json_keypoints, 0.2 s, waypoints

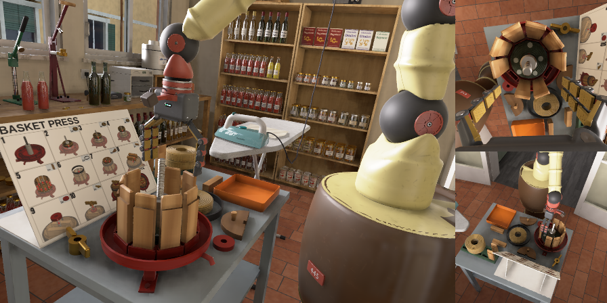R 515 -196 207, 0 -1 -100, 64 -77 1, 132. Base. Camera 644 467 460, -36 -89 -29, -93 34 11
{"arm": {"points": [514.9, -194.9, 327.4, 466.0, -137.9, 206.8, 563.2, -254.8, 208.0]}, "base": [0.0, 0.0, 0.000]}

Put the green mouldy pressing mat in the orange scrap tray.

{"arm": {"points": [516.0, -190.5, 285.9, 468.4, -131.1, 165.9, 564.0, -249.3, 165.9]}, "base": [0.0, -0.1, 0.000]}
